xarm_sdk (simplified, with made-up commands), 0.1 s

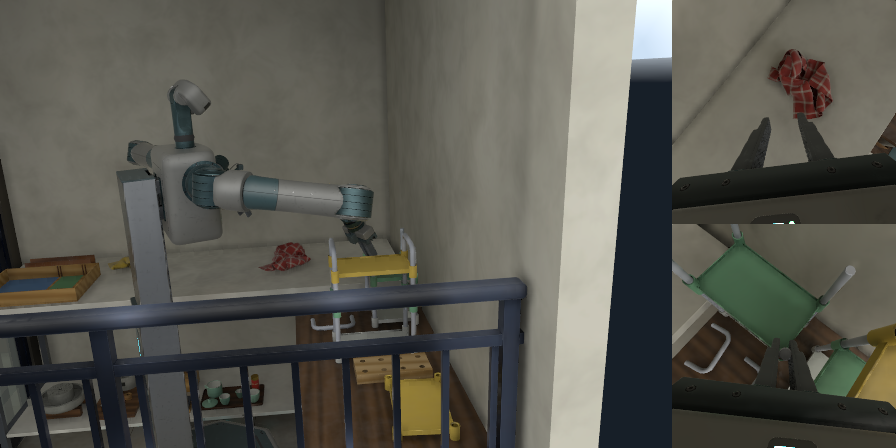R 645 -161 256, 45 8 -89, 17 -99 0, 15. L 368 547 325, 40 17 -90, 41 -91 1, 46. Base. Camera -283 -1939 972, 39 88 -27, 91 -41 -5
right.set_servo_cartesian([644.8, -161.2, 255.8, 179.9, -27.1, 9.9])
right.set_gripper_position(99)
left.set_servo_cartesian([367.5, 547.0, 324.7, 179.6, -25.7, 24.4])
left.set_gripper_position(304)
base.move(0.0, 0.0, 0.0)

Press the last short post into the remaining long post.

right.set_servo_cartesian([644.7, -161.7, 241.1, 180.1, -26.8, 9.8])
right.set_gripper_position(0)
left.set_servo_cartesian([369.9, 546.9, 324.0, 179.7, -25.7, 24.3])
base.move(-0.1, 0.1, 0.0)
